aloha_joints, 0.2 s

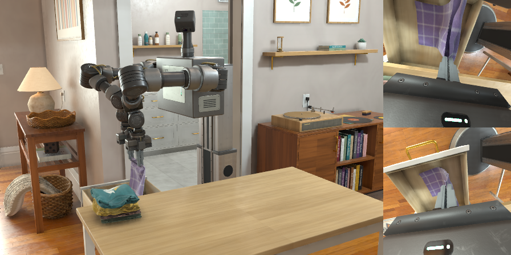R joints 92 6 -118 124 -62 -12 119, 339 -71 908, -5 4 -100, -100 8 5, 2. L joints 94 2 -120 120 -59 -8 110, 347 54 908, -6 -3 -100, -100 8 5, 2. Torso joints 807. Base. Camera 1078 1689 1445, -51 -83 -21, -85 53 -1
[1.645, 0.035, -2.090, 2.103, -1.035, -0.146, 1.912, 0.02, 1.611, 0.099, -2.058, 2.172, -1.083, -0.205, 2.079, 0.02, 0.807, 0.000, 0.000, 0.000]

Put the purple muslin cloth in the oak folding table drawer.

[1.589, 0.023, -2.119, 2.101, -1.020, -0.191, 1.920, 0.00, 1.551, 0.084, -2.084, 2.164, -1.072, -0.251, 2.081, 0.00, 0.811, 0.000, 0.000, 0.000]
